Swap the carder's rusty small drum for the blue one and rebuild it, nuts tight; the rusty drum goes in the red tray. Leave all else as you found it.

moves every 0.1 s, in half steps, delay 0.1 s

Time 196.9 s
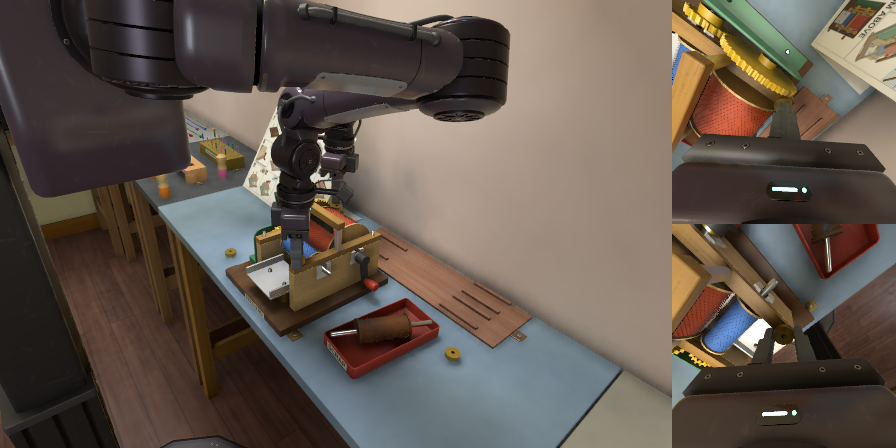C530 R488615410500600500492500400027e536518363 L507610467500600500521500598000e441513488

R502498498500604500500e502492500 L498500498500392500500e502506498
R502498498500604500500e500488502 L498498500500390500500e500506500
R502498498500604500500 L500498498500390500500
R502498496500596498510e502504496 L500500496500398500500
R502498496500558498509 L498506498500438500500
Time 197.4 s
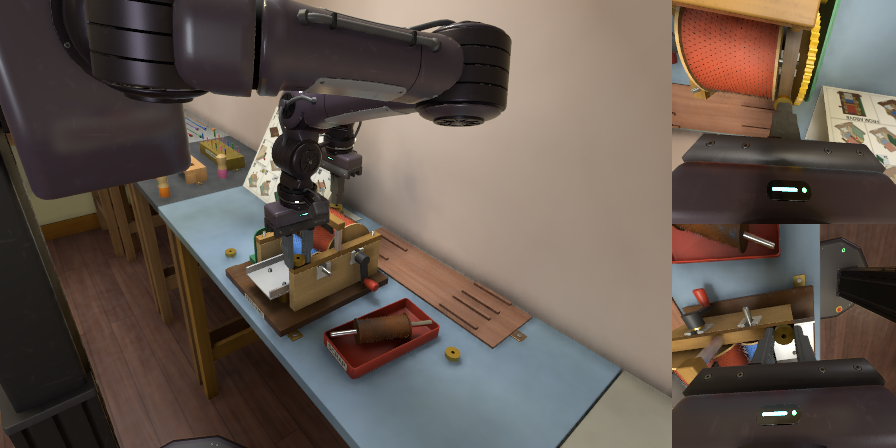C530 R488615411500600500413500451027e536519362 L507610467500600500426500568000e441516488

R500498496500520500500 L498514498
L498518498
L498518496500500500500
L498520496
R502502500500492500500 L498520496500508500500
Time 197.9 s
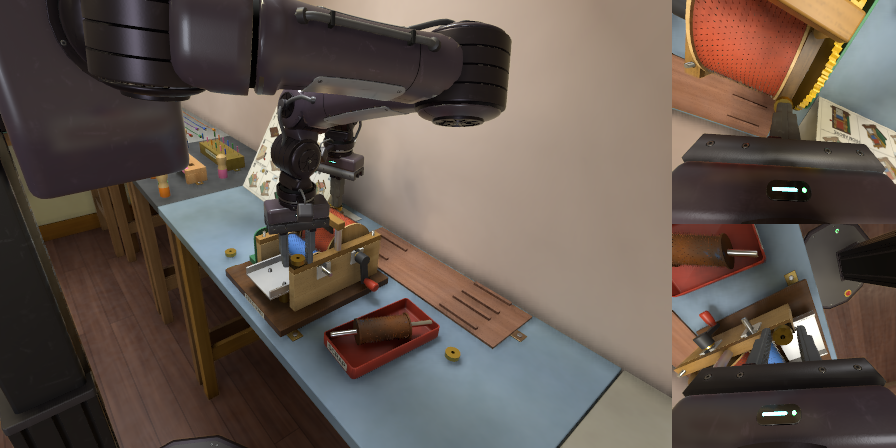C530 R488615410500600500406500467036e536519362 L507612467500600500415500553000e441518488

R502502502500456500500e499486508 L498520496500548500500e509494495
R502500502500418500500 L498520496500590500500e509484495
R500498500500400500500 L496520498500608500500e509484495
R498498500500396500500 L496520500500612500500e513482492
R498498500500396500500 L496520500500612500500
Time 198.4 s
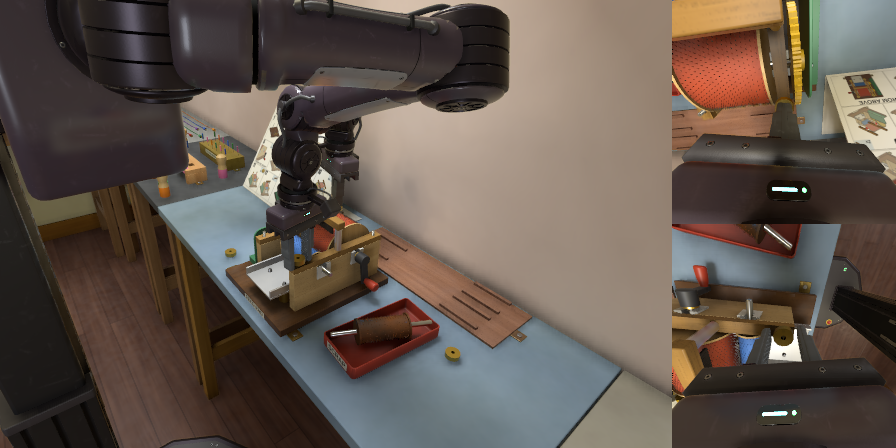C530 R488615410500600500442500418036e536515363 L507612467500600500465500594000e442514487

R500500500500398500500 L496520500500610500500
R500500502500398500500 L496520500500610500500
R500498500500396500500e496472515 L496520500500612500500e515478488
R500498500500396500500 L496520500500612500500e518474482
R500500500500398500500 L496520500500612500500
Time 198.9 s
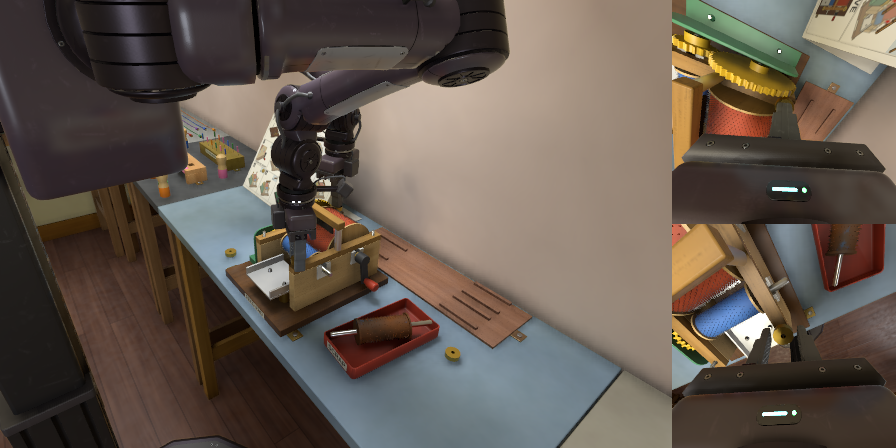C530 R488615410500600500537500407036e535509367 L507612466500600500563500577000e445506485

R500500500500398500500 L496520502500612500500e509494491
R500498502500396500500 L498520502500612500500e504508498
R500498502500396500500e490468517 L498520502500612500500e506506497
R502500500500398500500 L498520502500612500500e505504495
R502500502500398500500e495486507 L498518502500612500500e506510497
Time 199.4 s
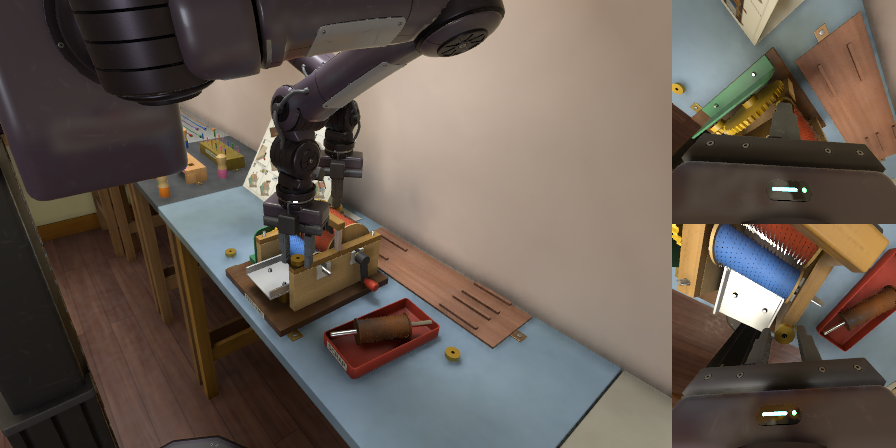C530 R488615410500600500598500479036e533502372 L507612467500600500599500484000e447502483

R500500500500398500500e498496502 L498518500500612500500e502512502
R500500500500396500500e502502498 L498518500500612500500e504510498
R500500500500396500500e502502498 L500518500500610500500e504512498
R500500500500398502500 L500518500500612500500e504512498
R502500500500398500500e500500498 L500518500500612500500e504510500
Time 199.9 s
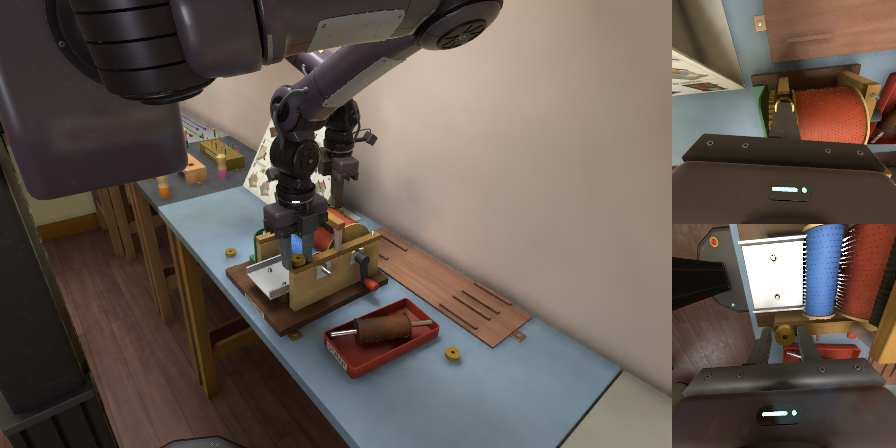C530 R488615410500600500571500570036e532500373 L507612467500600500536500407000e447501483

R500500500500396500500 L498518498500612500500e504508498
R500498500500396500500e502502500 L498518498500612500500e503512496
R500500500500398500500 L498518498500612500500e502514500
R500500500500400500500 L498518498500610500500e504510498
R500498500500406500500 L498518498500600500500e504510498
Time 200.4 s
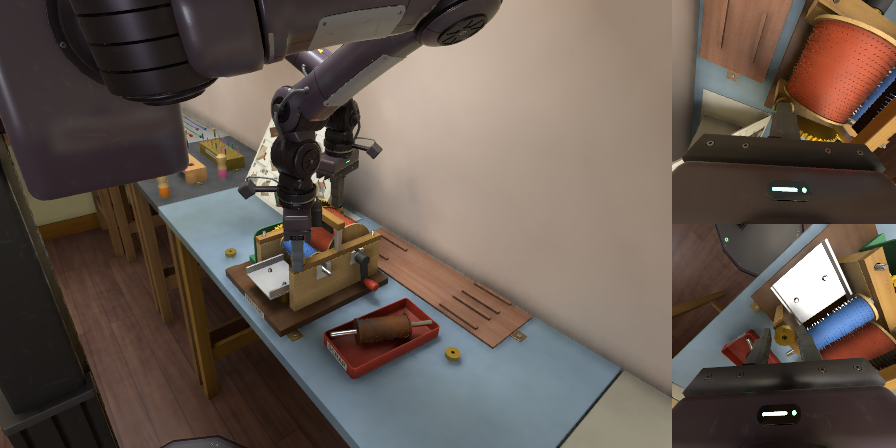C530 R488615410500600500481500598036e532499373 L507612467500600500438500422000e447501483

R498498500500416500500e483468522 L498518498500592500500e506512497
R500500500500436500481e466448538 L498514498500572500500e502516500
R502500500500468500500 L496508498500536500500
L496500498500512500500
L496492498
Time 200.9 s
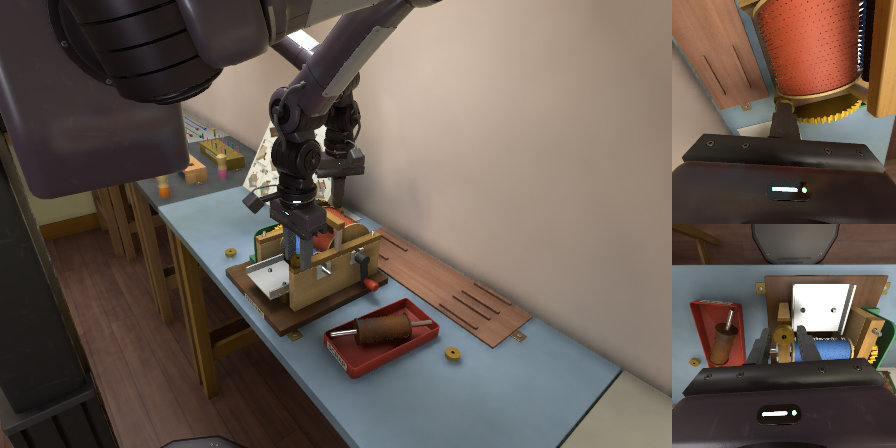C530 R488615410500600500431500573036e526489380 L507612467500600500404500471000e446502483

R498498498500500500500 L496486498
hold
hold
hold
hold
R498498496500544500500 L498500498500454500500
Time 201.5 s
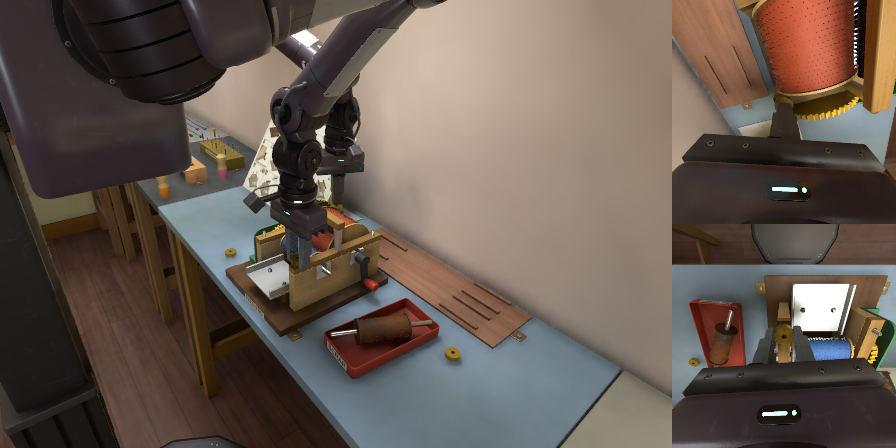C530 R488615410500600500431500573025e526489379 L507610467500600500404500472000e446500484

R498498496500588500500e512520486 L498500498500406500500
R496498498500602500500e523538475 L498498498500392500500
R496498498500604500500e528552466 L498498498500392500500
R496498498500604500500 L498500498500390500500
R496498498500604500500 L496500498500390500500
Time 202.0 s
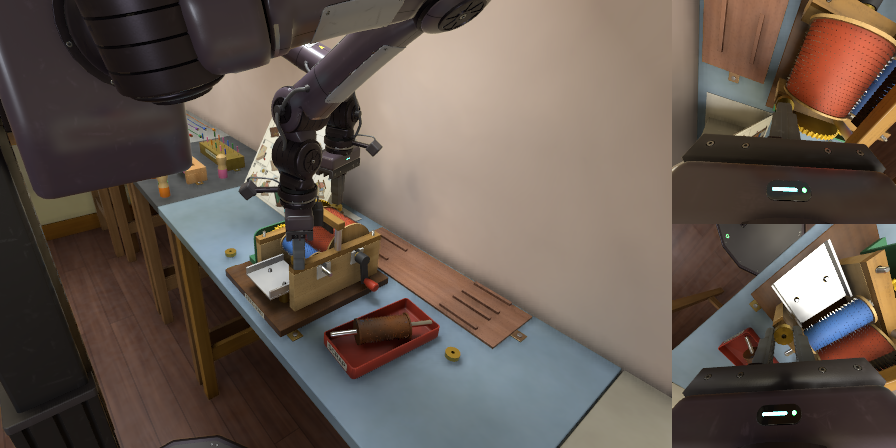C530 R489615410500600500497500600025e531497374 L507610467500600500450500413000e444507486

R496498498500604500500 L496498498500392500500
R496498498500602500500 L496498498500392500500
R498498500500602500500 L496500498500390500500e504512498
R498498500500604500500 L496500498500392500500
R498498500500604500500 L498498498502392500500e505502495
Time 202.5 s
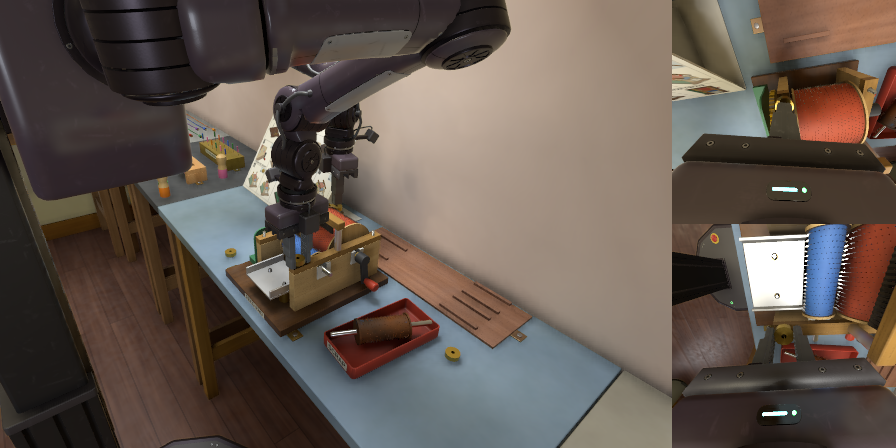C530 R488615410500600500581500558025e534505369 L507611467500600499550500414000e441513488

R498498500500602500500 L498500498500390500500e507502495
R498498500500602500500 L500498498500390500500e503500496
R498498500500604500500 L498500500500392500500e507500495
R500498500500604500500e503516488 L498500498500392500500e504500498
R500498500500602500500e503508492 L498498498500392500500e502502498
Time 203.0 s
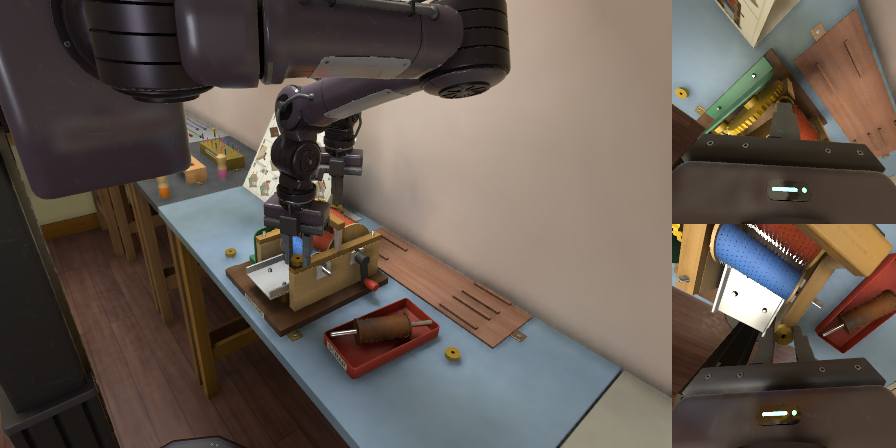C530 R488615410500600500593500464025e535512366 L507611467500600500600500500000e441514488

R500498500500604500500 L498498500500390500500e502506498
R500498500500604500500 L498500500500390500500e502504498
R500498500500602500500 L498500498500392500500e502504498
R502498500500602500500 L498498498500392500500e507496495
R502498500500604500500 L498498498500390500500e505496495
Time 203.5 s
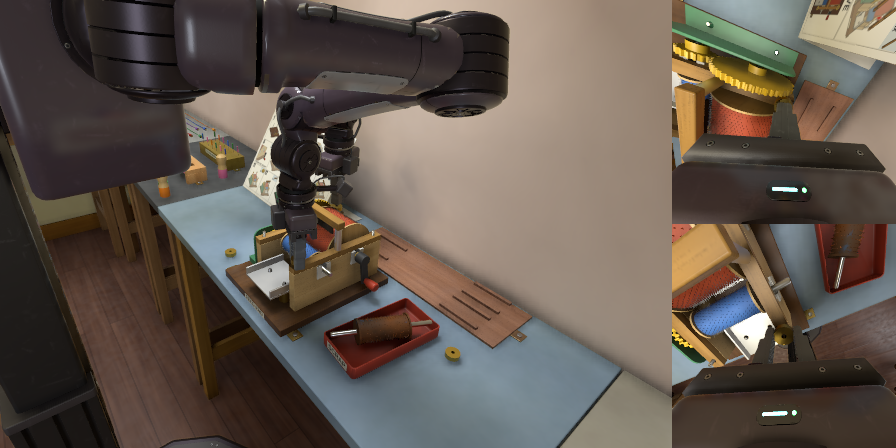C530 R488615410500600500522500402025e536517363 L507611467500600500551500586000e441514488

R502498498500604500500e501506492 L500498498500390500500e502500498
R502498498500604500500e502490500 L498500498500390500500
R502498498500604500500e500490502 L500498498500392500500
R502498498500602500500 L498500498500392500500
R502498496500596500511e500504496 L498500498500398500500
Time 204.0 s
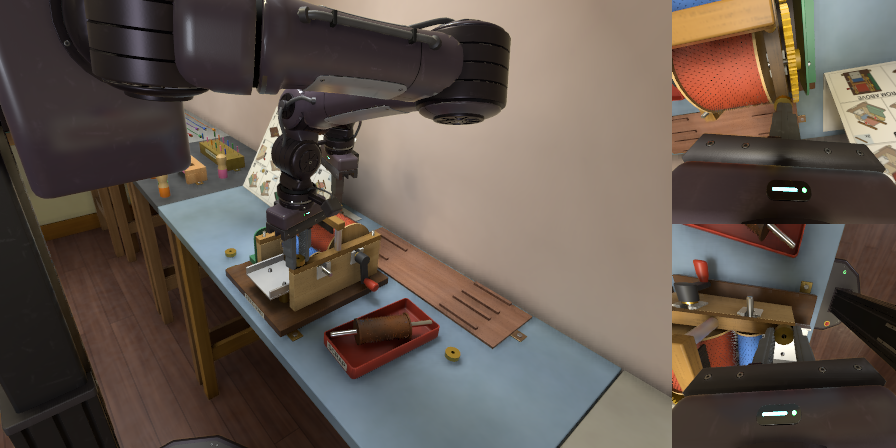C530 R488615411500600500430500429025e536519362 L507610467500600500451500587000e441516488

R500498496500560500500 L498506498500436500500
R500498496500520500500 L498514498
L498518498
L498518496
L498520498500500500500
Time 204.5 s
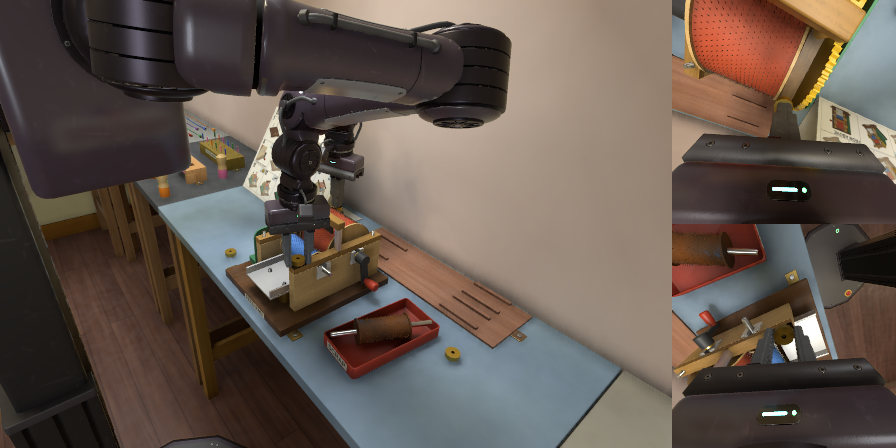C530 R488615410500600500405500467035e536519362 L507612467500600500416500554000e440521488

R502502500500492500500 L498520498500508500500
R502502502500456500500e499486508 L498520496500548500500e509496495
R502500502500418500500 L498520496500588500500e511486495
R500498500500400500500 L498520496500606500500e509482495
R498498500500396500500 L496520497500612500500e509482495
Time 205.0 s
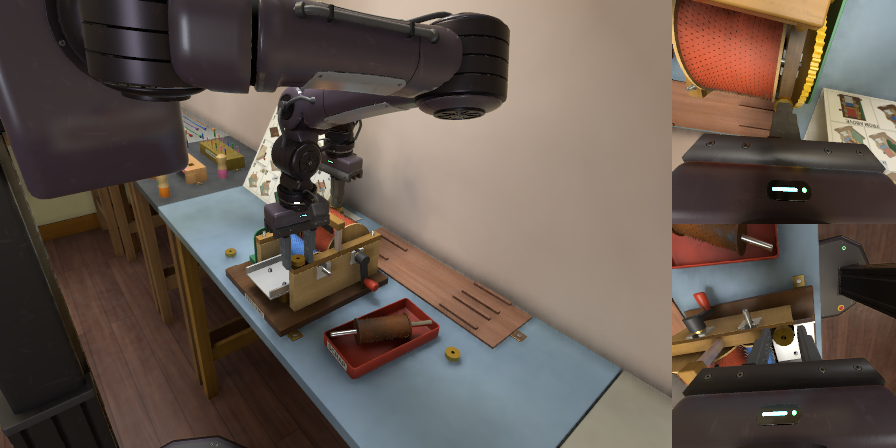C530 R488616410500600500421500439036e536517363 L507612467500600500438500578000e441518487

R498498500500396500500 L496520498500614500500e513480492
R500500498500398500500 L496520498500612500500
R500500500500398500500 L496520498500612500500
R500500500500396500500 L496520498500612500500
R500498502500396500500e496472515 L496520498500612500500e515478488
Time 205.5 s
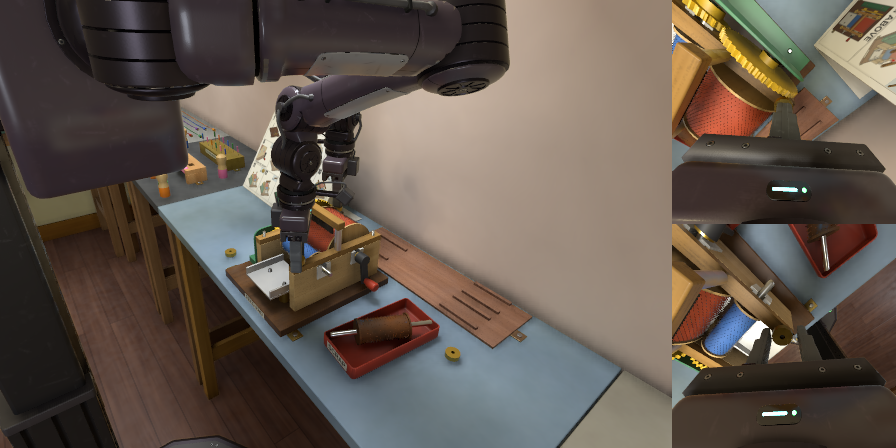C530 R488616410500600500508500400036e535511366 L507612467500600500536500593000e444510486

R500498500500398500500 L496520500500612500500e515476488
R500498500500398500500 L496520500500612500500e513480488
R500500500500398500500 L496520500500612500500
R500500502500396500500 L496520500500612500500e509494491
R500500502500396500500 L496520502500610500500e504508498
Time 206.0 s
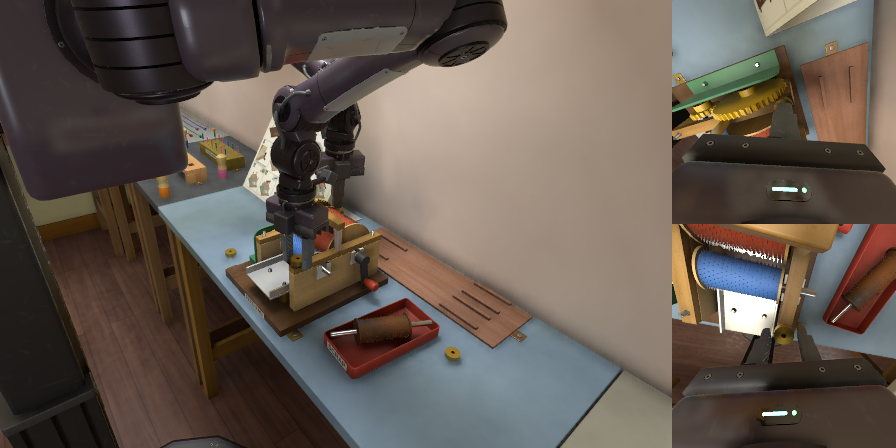C530 R488615410500600500587500451036e533503371 L507612466500600500599500515000e447502483

R500498502500398500500e497488504 L496520502500612500500e502514502
R500498502500398500500 L496518502500612500500e504510498
R502500500500398500500e500498500 L498518502500612500500e502510498
R500500500500396500500e502502496 L498518502500612500500e506512497
R500500500500396500500 L498518502500612500500e504510498
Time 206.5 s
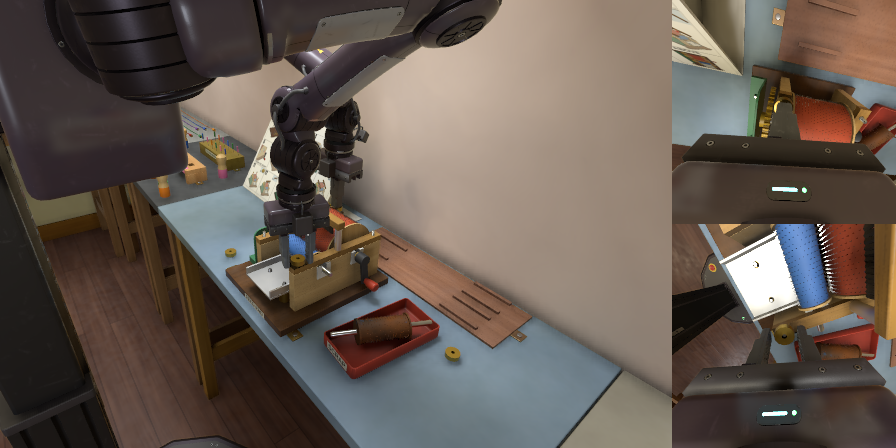C530 R488615410501600500589499546036e532500373 L507612467500600500563500422000e447501483

R500500500500398500500e500500500 L498518500500610500500e504512498
R500500502500398500500e503506496 L498518500500612500500e504512498
R500500500500396500500e503506496 L498518500500612500500e504512498
R500500498498396500500 L498518500500612500500e504514498
R500500500498398500500 L498518500500610500500e504514498
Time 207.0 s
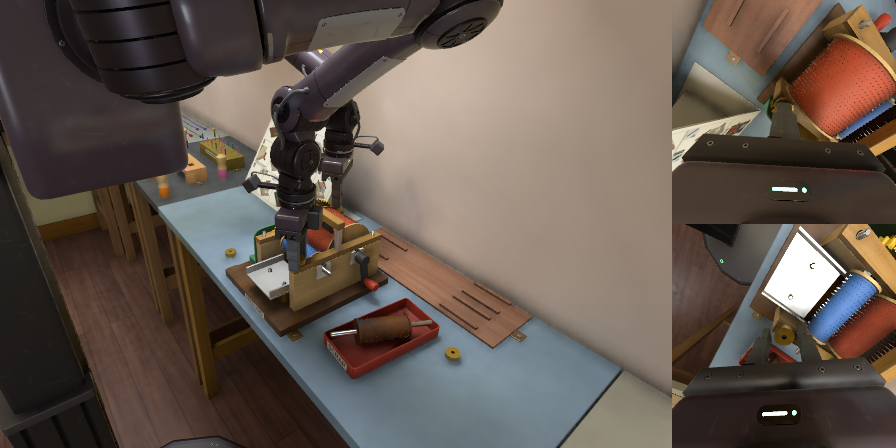C530 R488615410500600501510499599036e532500373 L507612467500600500465500406000e447501483

R500500502500408500500 L498518500500600500500e504510498
R500500500500416500500e484466520 L498518500500592500500e505510495
R500498500500436500481e466446536 L498514500500572500500e502514500
R500498500500468500500 L498508500500536500500
Re491486509 L496500498
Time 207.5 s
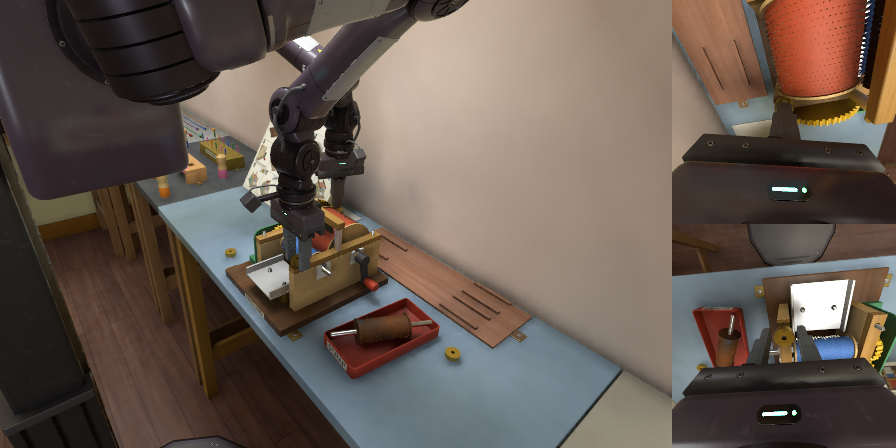C530 R488615410500600500434500575036e527491379 L507612467500600500406500467000e447502483

R500500498 L496492498
L498486498
hold
hold
hold
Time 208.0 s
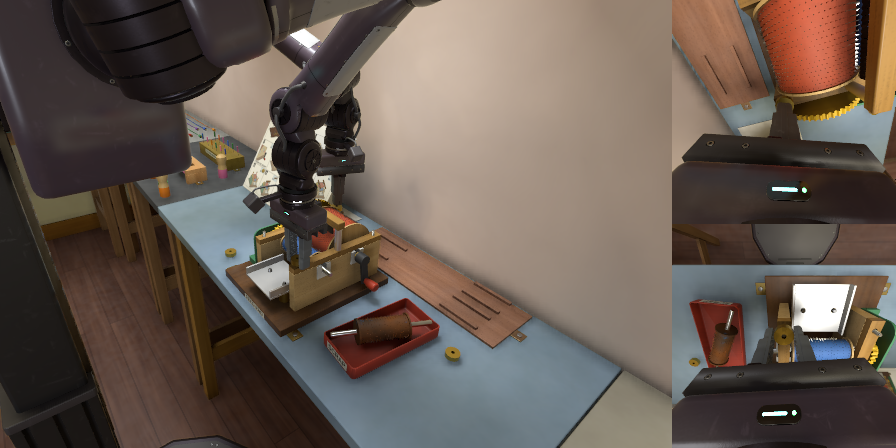C530 R488615410500600500431500573027e526489380 L507611467500600500404500471000e446500483

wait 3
R498500496
hold
hold
R498502496500544500500 L498498498500454500500
R498502496500588500500 L498498498500408500500
R498502496500602500500e527542471 L498500496500394500500
R498502496500604500500e530552464 L498500498502392500500
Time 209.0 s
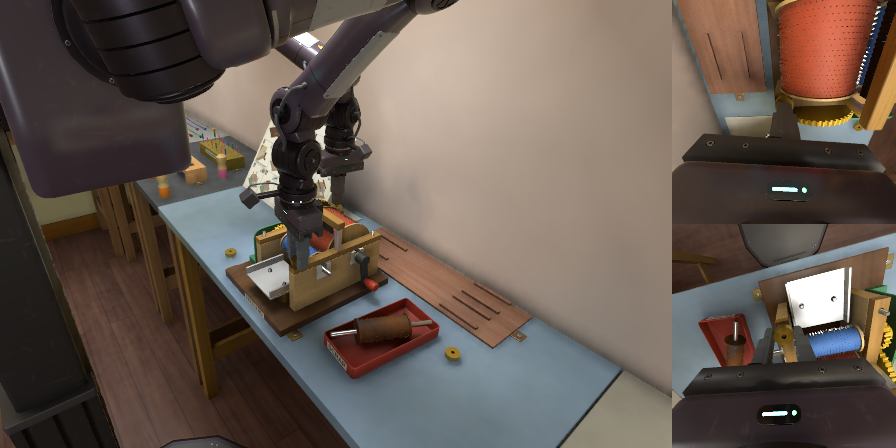C530 R488615410500600500458500591027e528491378 L507611467500600500420500440000e445503485

R498502496500604500500 L498500498500390500500
R498500496500604500500 L498498498500390500500
R498500496500604500500 L496498498500392500500
R498500496500604500500 L496498498500392500500
R498500498500604500500 L496500498500392500500e504514498
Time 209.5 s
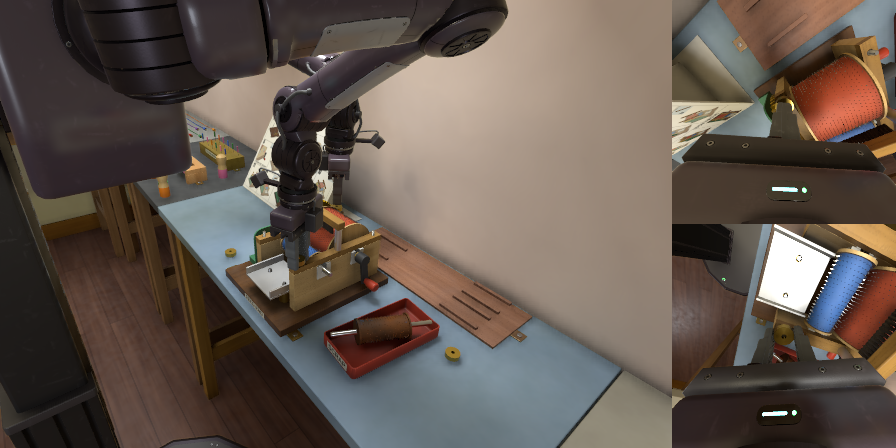C530 R488615410500600500553500585027e533502371 L507611467500600500511500401000e442512487

R498500498500604500500 L498500496500390500500
R498500498500602500500 L500498496500390500500e507500495
R498500498500602500500 L498500498500392500500
R500500498500604500500e505522487 L500498500502392500500e503502496
R500500498500604500500 L496500498500390500500e504500498
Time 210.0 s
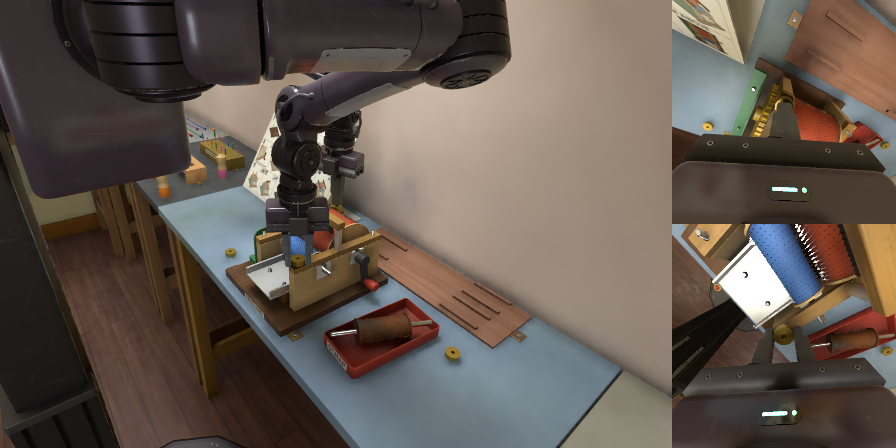C530 R488615410500600500600500503027e535510366 L507611467500600500591500459000e441514488

R500500498500604500500 L498498498500390500500e507496495
R500500498500604500500e501512494 L498498498500392500500e505498495
R500500498500602500500 L500498498500392500500e505502495
R500500498500602500500 L498500498500390500500e502508498
R500500498500604500500 L498498498500390500500e504506498
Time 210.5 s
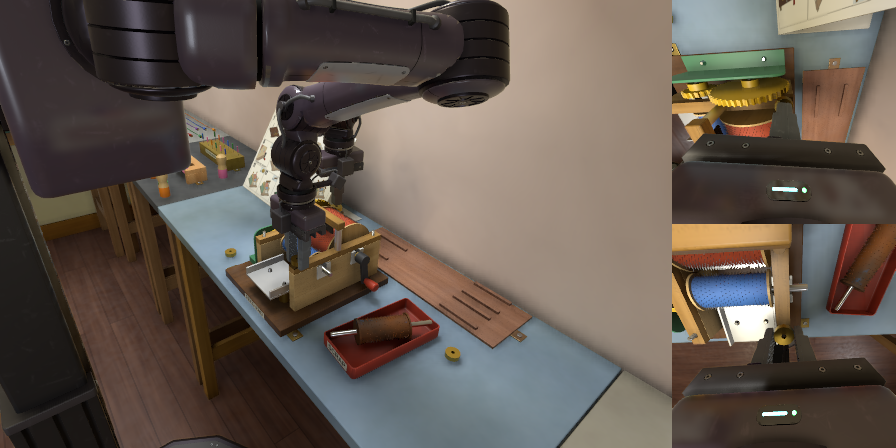C530 R488615410500600500557500418027e536514364 L507611467500600500581500558000e441514488

R500500496500604500500 L498498498500392500500e507498495
R500500496500604500500 L500498496500392500500e503498496
R500500496500602500500e501508494 L500500496500390500500e502502498
R500500496500602500500e502500498 L498498496500390500500
R500500496500604500500e502488502 L498496498500390500500
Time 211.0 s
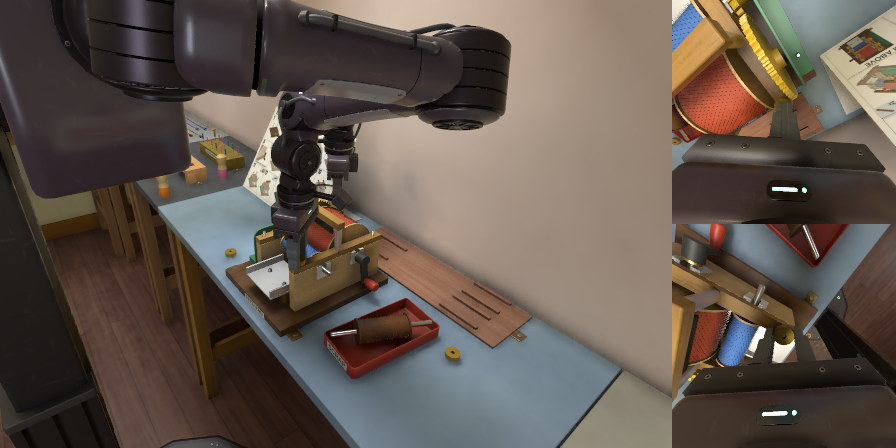C530 R488616410500600500463500407027e536520362 L507611467500600500490500600000e441514488

R500500496500604500500 L498500498500390500500
R500500496500596500510e502504496 L498502498500400500500
R500500496500558500509 L498506498500438500500
R500500496500520500500 L498514498500478500500
L498518498
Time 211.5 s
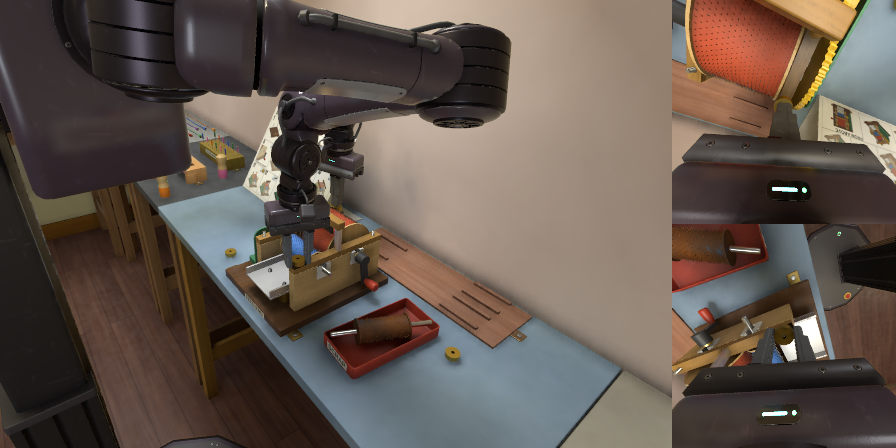C530 R488616410500600500406500466027e536519362 L507612467500600500416500555000e440520488

L498518498
L498520498
R500500502500492500500 L498520498500508500500
R502500502500456500500e501486506 L498520496500548500500e507492495
R502500502500418500500 L498520496500590500500e511484495
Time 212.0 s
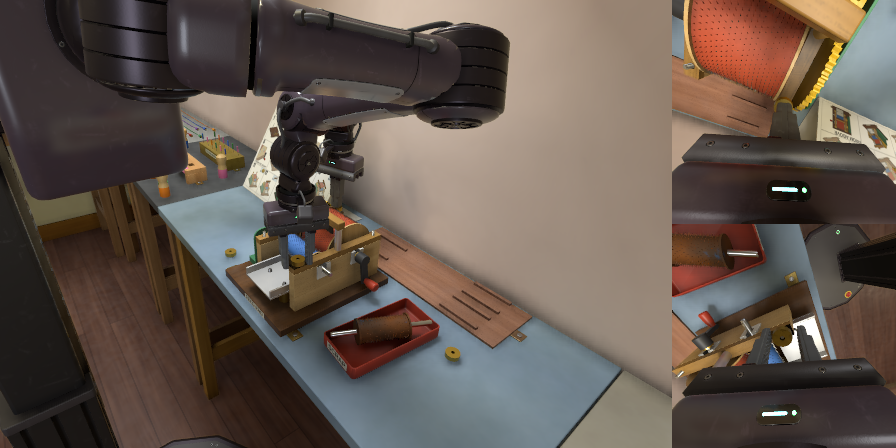C530 R488616410500600500406500465036e536520362 L507612467500600500416500555000e440521488

R500500500500400500500 L498520496500606500500e509484495
R500500498500396500500 L498520496500610500500e513484492
R500498500500396500500 L496520497500612500500e513482492
R500498500500398500500 L496520497500612500500e509484493
R500498500500398500500 L496520498500612500500e513482490
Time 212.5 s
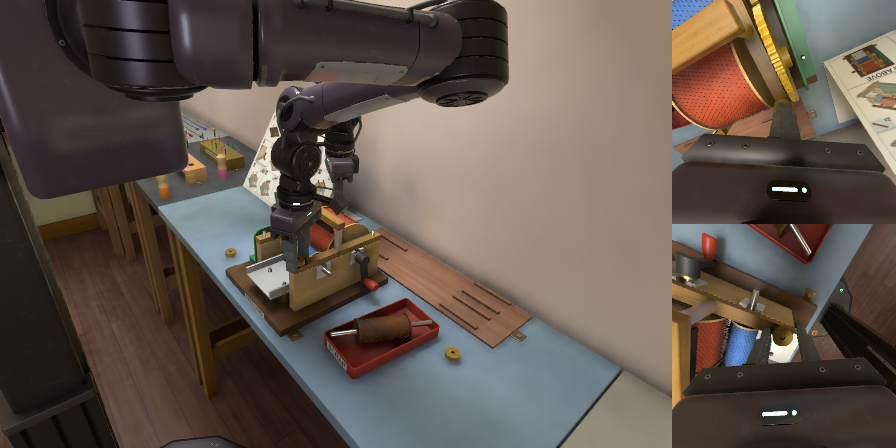C530 R488616410500600500469500405036e536513365 L507612467500600500495500600000e443513487

R500498500500396500500 L496520498500614500500e513482488
R500500500500396500500e494472517 L496520498500612500500e515482488
R498500500500396500500 L496520498500612500500e515478488
R500498502500398500500 L496520498500612500500
R500500500500398500500 L494520501500612500500
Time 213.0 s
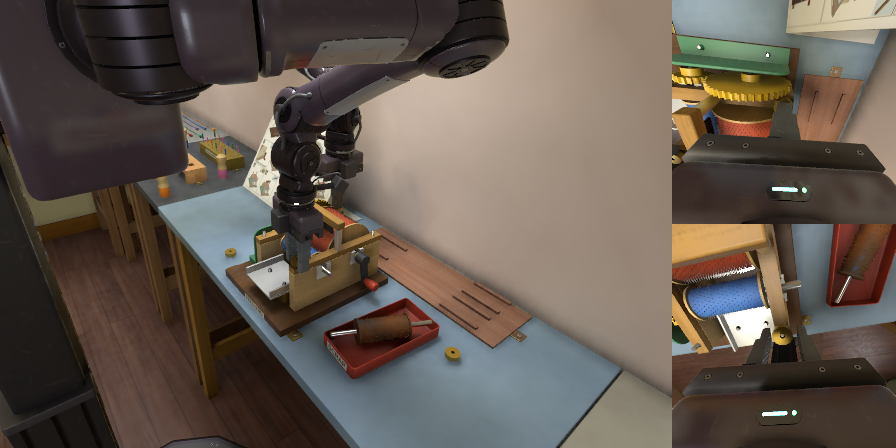C530 R488616410500600500563500422036e534506369 L507612467500600500584500554000e446505484

R500500500500398500500 L494520501500612500500e507496493
R500500500500398500500 L496520500500612500500e504510498
R500498502500396500500e497490504 L496520502500612500500e504514498
R500498502500396500500 L496520502500612500500e504510498
R500500500500398500500e502504496 L496518502500610500500e504510500
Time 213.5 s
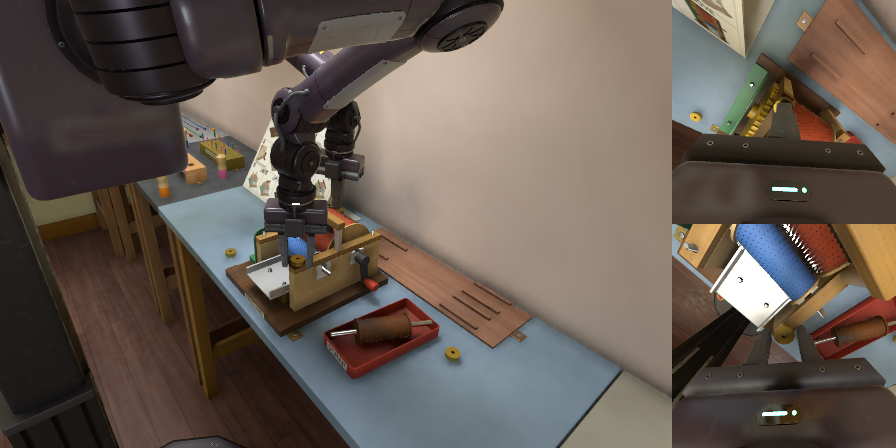C530 R488616410500600500600500509036e532501372 L507613466500600500589500454000e447502483

R500500500500398500500 L496518502500610500500e502512500
R500500500500398500500e500502500 L498518502500612500500e502514500
R500500502500396500500e502502498 L498518502500612500500e504512498
R500500502500398500500e498498502 L498518502500612500500e505510495
R502500500500398500500e500500500 L498518502500612500500e502510498
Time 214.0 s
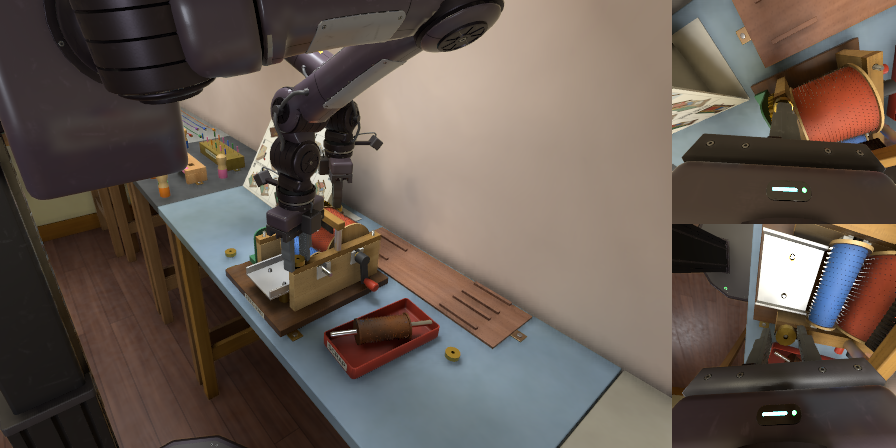C530 R488616410500600500547500588036e532500372 L507613467500600500506500400000e447502483

R500500500500396500500 L498518502500612500500e504512498
R500500500500398500500 L498518500500610500500e504508498
R500500500500408500500 L498518500500600500500e504510498
R498500500500418500500e484472520 L498518500500590500500e504512498
R498498500500436500481e465446540 L498516500500572500500e502514500
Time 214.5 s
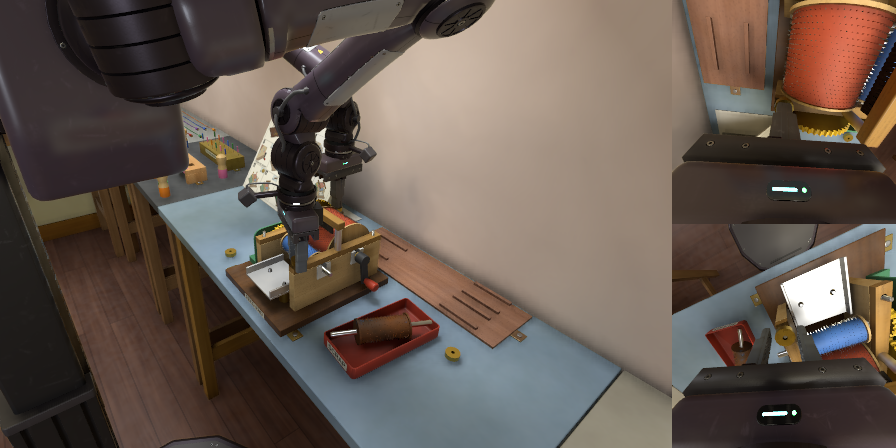C530 R488616410500600500456500590036e531496375 L507613467500600500419500442000e447501483

R500498500500466500500 L498508500500538500500e500510502
L496500500500512500500
L496492498
L498488498
L498490496
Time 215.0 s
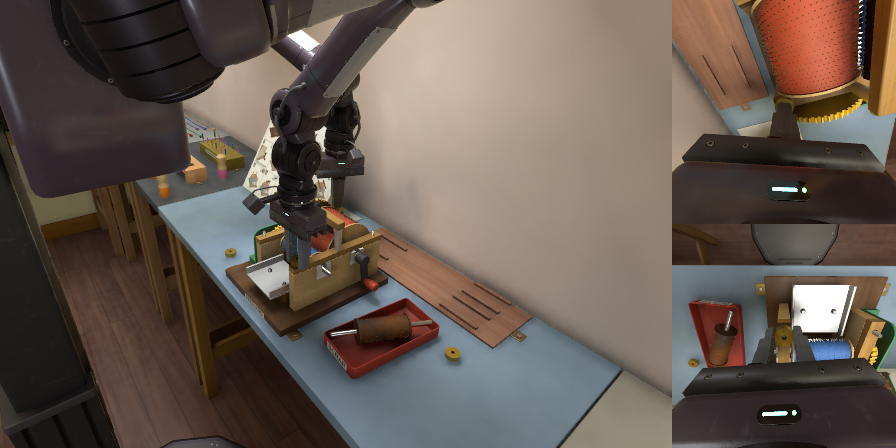C530 R488616410500600500431500573025e526489380 L507612467500600500404500471000e446501483

hold
hold
hold
L498498498500454500500
L498498498500408500500
